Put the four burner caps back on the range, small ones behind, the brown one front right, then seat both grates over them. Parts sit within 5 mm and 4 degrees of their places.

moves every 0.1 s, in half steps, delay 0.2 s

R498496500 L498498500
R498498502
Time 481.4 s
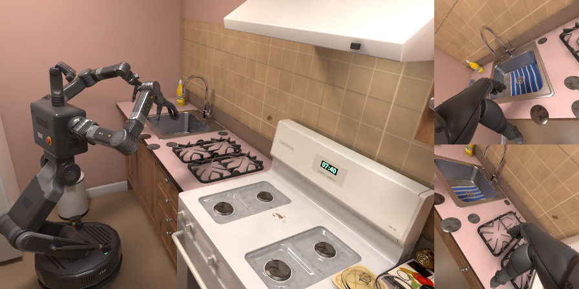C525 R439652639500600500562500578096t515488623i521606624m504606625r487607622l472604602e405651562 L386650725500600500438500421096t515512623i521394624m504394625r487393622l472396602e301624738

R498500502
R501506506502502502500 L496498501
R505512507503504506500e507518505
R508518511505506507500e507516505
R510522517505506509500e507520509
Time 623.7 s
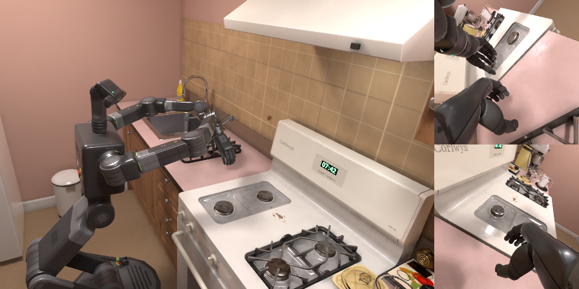C525 R523686606514597518551509414057t515511624i521582626m504583625r488583621l472584609e483639540 L501686642514597519450491586057t515489625i521418626m504417625r488417622l472415609e411644669

B502554500
B501550500
B501547500
B501543501
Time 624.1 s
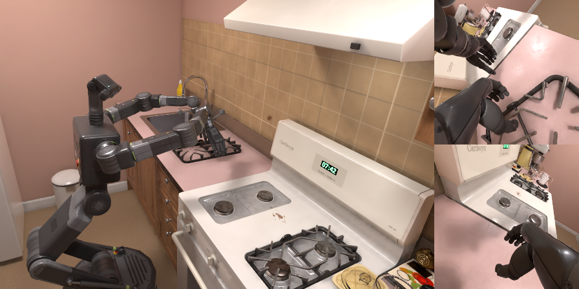C525 R512686628514597518551509414057t515511624i521582626m504583625r488583621l472584609e472639563 L490686664514597519450491586057t515489625i521418626m504417625r488417622l472415609e400644691

B501539501
B501536500
B501532500
B501528500
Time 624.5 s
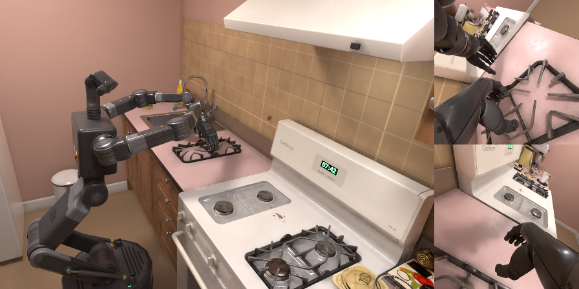C525 R503686644514597518551509414057t515511624i521582626m504583625r488583621l472584609e463639580 L481686680514597519450491586057t515489625i521418626m504417625r488417622l472415609e391644708

B501523500
B501519500
B501515500
B500510500
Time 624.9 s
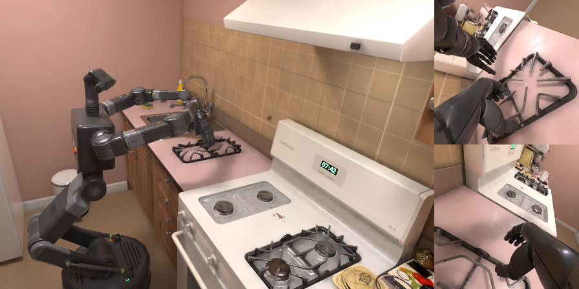C525 R498686655514597518551509414057t515511624i521582626m504583625r488583621l472584609e458639591 L476686691514597519450491586057t515489625i521418626m504417625r488417622l472415609e385644719

B500505500
hold
hold
hold
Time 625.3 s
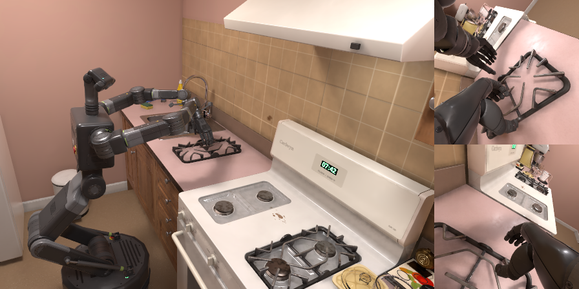C525 R496686658514597518551509414057t515511624i521582626m504583625r488583621l472584609e456639595 L474686694514597519450491586057t515489625i521418626m504417625r488417622l472415609e383644723

hold
hold
R511500509 L511502509
R529506516502502498500 L529506518500502498500
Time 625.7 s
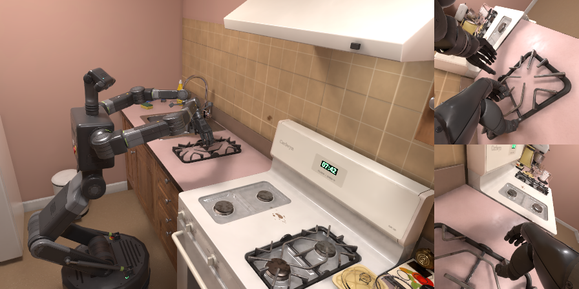C525 R497686657514597518551509414057t515511624i521582626m504583625r488583621l472584609e456639595 L474686693514597519450490586057t515489625i521418626m504417625r488417622l472415609e383644723

R544514526501502496500 L546514526501502496500
R549522530501502496500 L553524531501502496500
R536534523 L538536523
R516544512 L518544512
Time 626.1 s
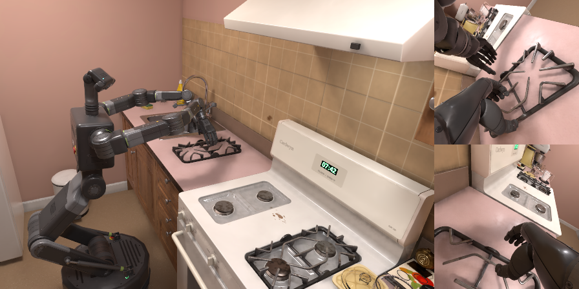C525 R504688662515597519550509414057t515511624i521582626m504583625r488583621l472584609e454641600 L482688698515597519450491586057t515489625i521418626m504417625r488417622l472415609e387646719

R502540502 L502540502502500498500
R498528498 L498528498
R498512498 L498514498
R498504498500502498500
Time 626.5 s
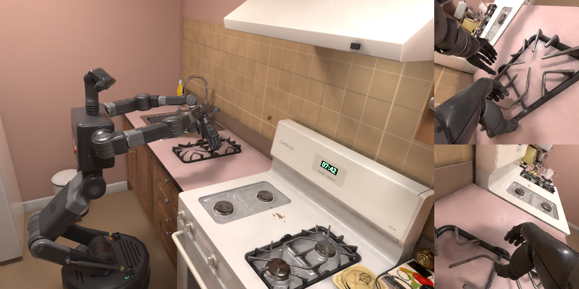C525 R508697664516597519550509414057t515511624i521582626m504583625r488583621l472584609e453647606 L486697700516597519451492587057t515489625i521418626m504417625r488417622l472415609e392652715

hold
R498498498500500500500
hold
hold
R500512498 L498512500
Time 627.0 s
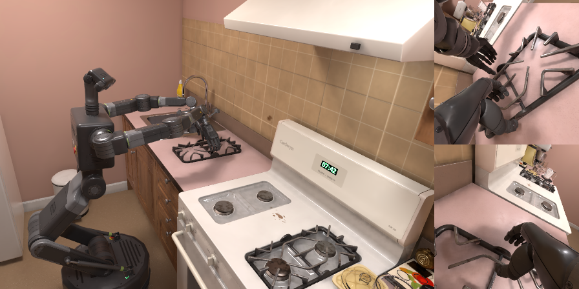C525 R508698664517597519549508413057t515511624i521582626m504583625r488583621l472584609e453648606 L486698700517597519451491587057t515489625i521418626m504417625r488417622l472415609e392653715

R502528498 L498526502e502510498
R502536500 L498536502
R500532500 L498532500
R496530499e498510502 L497530496
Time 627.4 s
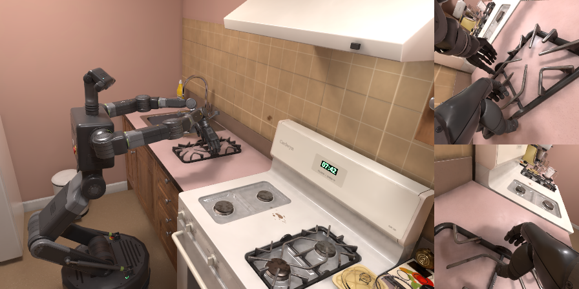C525 R508701664517597519549508413057t515511624i521582626m504583625r488583621l472584609e453650606 L486701701517597519451492587057t515489625i521418626m504417625r488417622l472415609e392654715

R495524497 L495524497
R498512498 L496514499
hold
L498500498
